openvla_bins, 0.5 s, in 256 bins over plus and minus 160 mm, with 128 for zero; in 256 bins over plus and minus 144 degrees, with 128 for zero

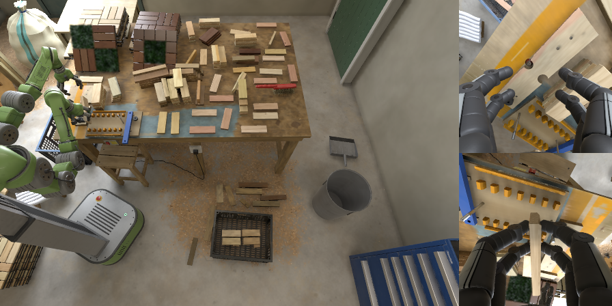R -824 -204 1406, 0 21 98, -96 29 -6, 9, tips 19 -13 146, 18 13 146, -18 12 147, -18 -13 146. L -973 -398 1532, -5 49 87, 70 -60 38, 62, tips 18 39 147, 18 -39 147, -18 -39 146, -18 39 147. Base. Camera 2091, 2 -45 -89

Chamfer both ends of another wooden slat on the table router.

200 137 149 119 131 137 0 128 128 128 128 128 128 128 128 128 128 128 128 199 116 152 129 142 152 127 128 128 128 128 128 128 128 128 128 128 128 128 128 128 128
